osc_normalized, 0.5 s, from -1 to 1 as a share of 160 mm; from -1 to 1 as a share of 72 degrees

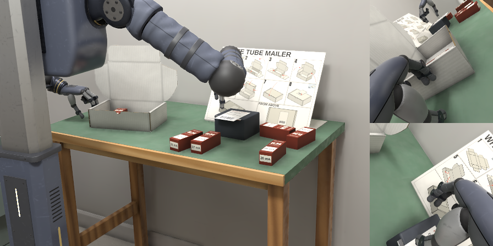R 523 -299 919, 15 10 -98, 85 49 17, 60, tips 15 9 124, 24 84 125, 6 84 125, -10 40 66, -21 39 59. L 481 252 842, 9 -45 -89, -17 87 -46, 52, tips 15 -13 125, 24 -80 125, 6 -80 125, -9 -40 66, -21 -39 60. Base. Camera -1080 -984 1355, 85 44 -28, 45 -89 -4

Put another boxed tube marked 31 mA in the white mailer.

[0.030, -0.689, -0.011, -0.006, 0.001, -0.302, -0.26, 0.000, 0.000, 0.000, 0.000, 0.000, 0.000, 0.000, 0.000, 0.000, 0.000, 0.000, 0.000, 0.000, 0.000, 0.000, 0.000, 0.000, 0.000, 0.000, 0.000, 0.000, -0.09, 0.000, 0.000, 0.000, 0.000, 0.000, 0.000, 0.000, 0.000, 0.000, 0.000, 0.000, 0.000, 0.000, 0.000, 0.000, 0.000, 0.000, 0.000]
